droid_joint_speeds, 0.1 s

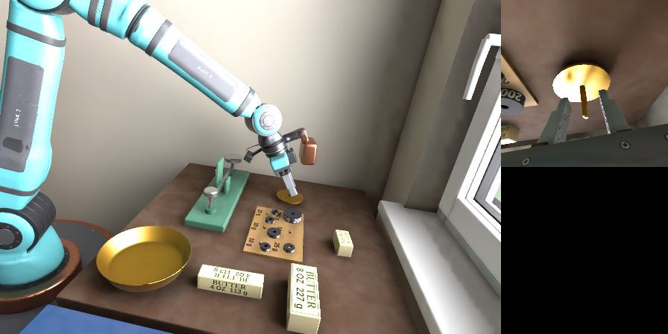R joints -37 11 113 -12 29 21, 671 427 43, 44 21 -88, -42 91 0, 40. Camera 887 -356 435, -38 84 -39, 89 45 9

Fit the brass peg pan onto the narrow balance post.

[0.00, 0.00, 0.00, 0.00, 0.00, 0.00, 0.63]
